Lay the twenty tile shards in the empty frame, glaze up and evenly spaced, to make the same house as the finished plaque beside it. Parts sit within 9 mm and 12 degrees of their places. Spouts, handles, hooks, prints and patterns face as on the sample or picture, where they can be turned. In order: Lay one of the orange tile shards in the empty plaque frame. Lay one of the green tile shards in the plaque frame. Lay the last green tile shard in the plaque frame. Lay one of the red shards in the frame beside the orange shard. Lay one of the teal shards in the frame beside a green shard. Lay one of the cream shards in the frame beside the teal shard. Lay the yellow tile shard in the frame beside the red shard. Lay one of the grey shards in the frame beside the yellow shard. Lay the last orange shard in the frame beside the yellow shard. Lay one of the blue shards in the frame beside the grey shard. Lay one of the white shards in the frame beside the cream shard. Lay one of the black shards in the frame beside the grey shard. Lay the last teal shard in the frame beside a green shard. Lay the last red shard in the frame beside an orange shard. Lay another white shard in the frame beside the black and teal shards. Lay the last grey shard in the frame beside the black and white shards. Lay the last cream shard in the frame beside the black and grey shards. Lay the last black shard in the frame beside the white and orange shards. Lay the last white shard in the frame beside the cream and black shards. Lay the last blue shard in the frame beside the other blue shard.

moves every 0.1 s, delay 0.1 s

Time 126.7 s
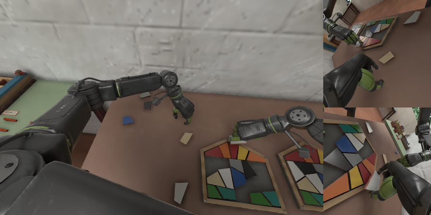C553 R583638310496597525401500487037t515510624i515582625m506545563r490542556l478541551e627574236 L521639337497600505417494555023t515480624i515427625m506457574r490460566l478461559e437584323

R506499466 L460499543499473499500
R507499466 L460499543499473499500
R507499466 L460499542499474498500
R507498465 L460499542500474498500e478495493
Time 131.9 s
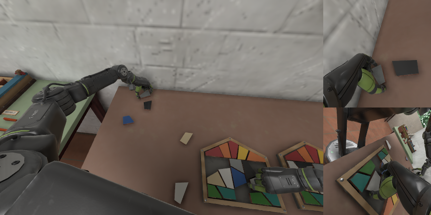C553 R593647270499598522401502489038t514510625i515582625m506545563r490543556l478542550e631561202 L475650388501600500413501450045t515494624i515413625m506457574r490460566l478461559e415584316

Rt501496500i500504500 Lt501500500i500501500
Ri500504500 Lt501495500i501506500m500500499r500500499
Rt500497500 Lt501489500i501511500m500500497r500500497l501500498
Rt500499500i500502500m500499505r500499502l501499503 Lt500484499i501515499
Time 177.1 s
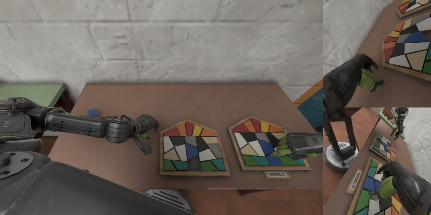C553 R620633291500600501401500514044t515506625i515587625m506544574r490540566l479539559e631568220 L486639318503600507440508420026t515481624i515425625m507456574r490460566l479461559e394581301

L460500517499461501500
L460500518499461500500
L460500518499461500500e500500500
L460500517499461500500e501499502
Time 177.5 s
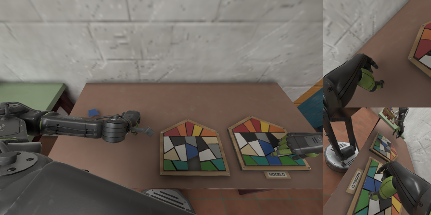C553 R620633291500600501401500514044t515506625i515587625m506544574r490540566l479539559e631568220 L469640326499600506495506400026t515481624i515425625m507456574r490460566l479461559e391582297

L460499518499461500500
L460500518498461500500
L460500517498461500500
L460500517499461500500
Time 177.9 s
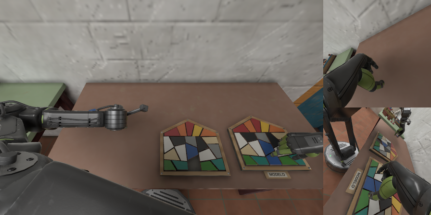C553 R620633291500600501401500514044t515506625i515587625m506544574r490540566l479539559e631568220 L452639334497600503551504414026t515481624i515425625m507456574r490460566l479461559e391581297

L460499518500462500500
L460499518500462499500e500497502
L460499517499461499500e501497503
L460499517500461499500e502498503
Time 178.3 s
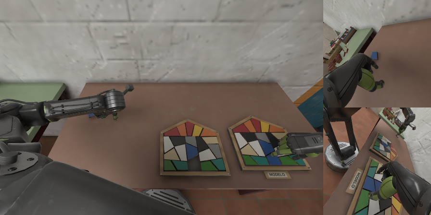C553 R620633291500600501401500514044t515506625i515587625m506544574r490540566l479539559e631568220 L435639342497600500590503456026t515481624i515425625m507456574r490460566l479461559e391581297

L460500517500462499500
L460500517500462499500
L461501517501463499500e505500506
L463503516501465500500e506498508
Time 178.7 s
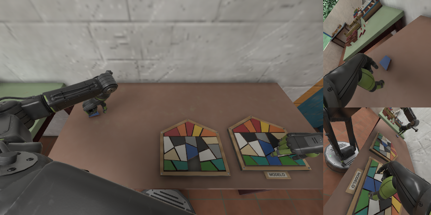C553 R620633291500600501401500514044t515506625i515587625m506544574r490540566l479539559e631568220 L418640349499600498599501513026t515481624i515425625m507456574r490460566l479461559e392581298

L470507513501471500500
L478510508501479500500
L487508504501488500500
L494505502500495500500
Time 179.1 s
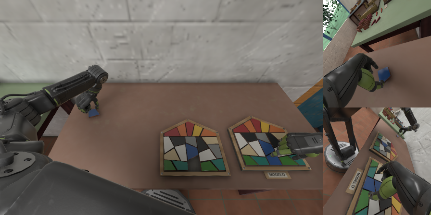C553 R620633291500600501401500514044t515506625i515587625m506544574r490540566l479539559e632568220 L406644354500600499586501550026t515481624i515425625m507456574r490460566l479461559e395581301

L498502500
hold
hold
hold
L499504499t500505500i500495500
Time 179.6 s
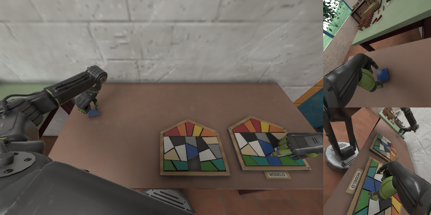C553 R620633291500600501401500514044t515506625i515587625m506544574r490540566l479539559e632568220 L405645355500600499585501552026t515481624i515425625m507456574r490460566l479461559e396582302

L500509499
L500511499
L500511499
L500508499
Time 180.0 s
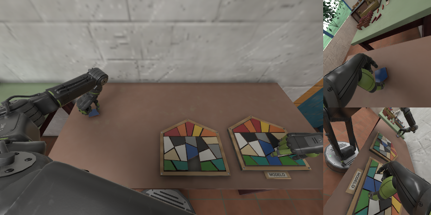C553 R620633291500600501401500514044t515506625i515587625m506544574r490540566l479539559e632568220 L405648355500600499585501552032t515486624i515421625m507456574r490460566l479461559e396583302

L500504499
hold
hold
hold
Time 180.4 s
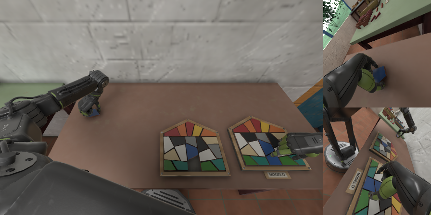C553 R620633291500600501401500514044t515506625i515587625m506544574r490540566l479539559e632568220 L405651355500600499585501552033t515486624i515420625m507456574r490460566l479461559e397584302

hold
Lt500494500i500505500
hold
Lt500494500i500505500
Lt500501500i500505500
Lt500497500i500503500
Lt501491499i501508499m500500498r500500498l500500499
Lt501484498i501512498m500500497r500500497l500500497
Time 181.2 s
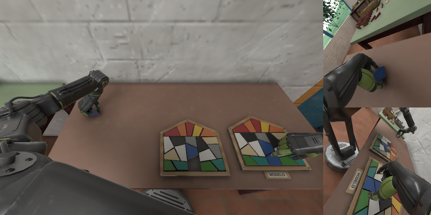C553 R620633291500600501401500514044t515506625i515587625m506544574r490540566l479539559e632568220 L405651355500600499585501552027t515483625i515425625m507456574r490460566l479461559e397584302

Lt501485497i502513497m500500497
Lt501484497i502515497m500500497r500500497
L500492499m500500497r500500497l501499498
L500483499m500500497l501499498
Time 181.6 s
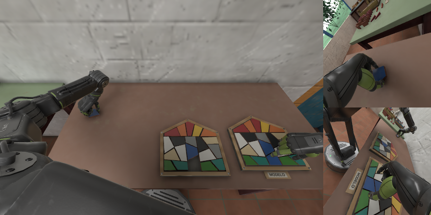C553 R620633291500600501401500514044t515506625i515587625m506544574r490540566l479539559e632568220 L405650355500600499585501552024t515480624i515426625m507456570r490460562l479461556e397584302

L504476498501504500500i501515497m500500497r500500497l501499498
L510474496500511500500m500500497l500500498
L519481494500520500500m500500497r500499497l500500498e493490498
L526490492500528501500e494492498
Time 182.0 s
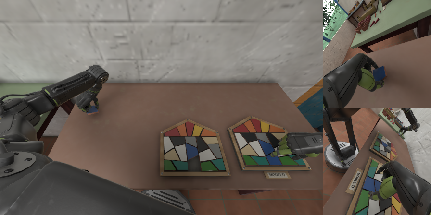C553 R620633291500600501401500514044t515506625i515587625m506544574r490540566l479539559e632568220 L408641354499600499591501542024t515480624i515426625m507456566r490460559l479460553e394581301

L532496490500535501500m500499497l500499498
L535498489500538501500
L536499488500539501500r499499499
L536499487500539501500
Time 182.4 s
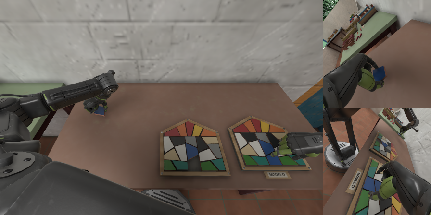C553 R620633291500600501401500514044t515506625i515587625m506544574r490540566l479539559e631568220 L422639350498600500600502490025t515480624i515426625m507455563r490459557l479459551e392579299

L536499486501540501500
L535499485501540500500r500499499
L535499485500539500500
L535500484501539500500e495494496
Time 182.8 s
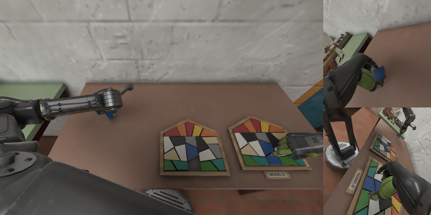C553 R620633291500600501401500514044t515506625i515587625m506544574r490540566l479539559e631568220 L438639344498600502576503435025t515480624i515426625m507455563r490458556l478459551e389578297

L535499484501539500500
L534499484501539500500
L534499483501539500500
L534499482501540500500
